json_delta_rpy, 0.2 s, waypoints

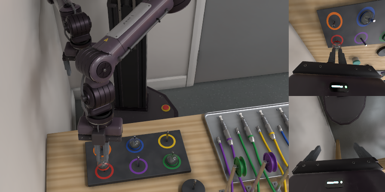R 283 -119 41, 0 0 -100, 0 100 0, 110. L 661 -7 88, 25 0 -97, -1 100 0, 9. Camera 1213 136 947, -67 -3 -74, -5 100 0

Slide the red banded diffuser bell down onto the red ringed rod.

{"right": {"position": {"x": 0.3, "y": 0.0, "z": -0.1}}, "left": {"position": {"x": -0.3, "y": -0.3, "z": -22.0}, "rotation": {"roll": 0.0, "pitch": -0.2, "yaw": -0.1}, "grip": 0.06}}
